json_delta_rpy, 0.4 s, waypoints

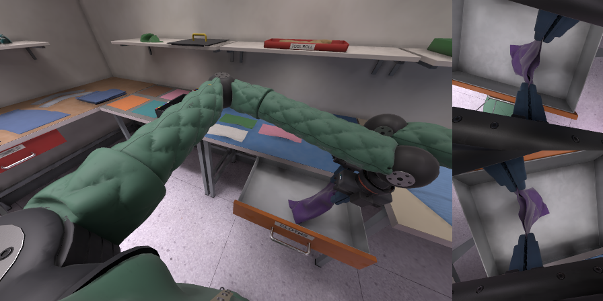R 608 -187 837, -15 17 -97, 2 99 17, 2. L 519 -182 838, 16 17 -97, -1 -99 -17, 2. Base. Camera 139 30 1273, 69 31 -65, 41 -91 -1

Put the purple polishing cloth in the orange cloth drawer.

{"right": {"position": {"x": -0.7, "y": -56.6, "z": -23.6}, "rotation": {"roll": 0.1, "pitch": 0.1, "yaw": 0.0}, "grip": 0.03}, "left": {"position": {"x": -0.9, "y": -56.6, "z": -23.7}, "rotation": {"roll": -0.2, "pitch": -0.1, "yaw": -0.1}, "grip": 0.00}, "base": {"forward": 0.1, "left": 0.0, "turn_left": 0.0}}
